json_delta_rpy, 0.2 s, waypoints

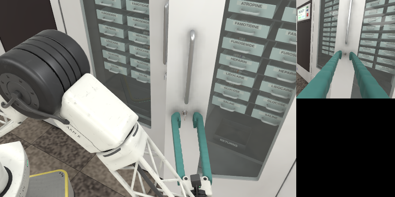R 867 -132 880, 28 96 0, 96 -28 0, 45. Camera 578 -751 1531, 18 75 -63, 97 -25 -2

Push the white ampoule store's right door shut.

{"arm": {"position": {"x": 12.6, "y": 48.3, "z": 0.0}, "rotation": {"roll": 0.1, "pitch": 0.2, "yaw": -6.9}}}
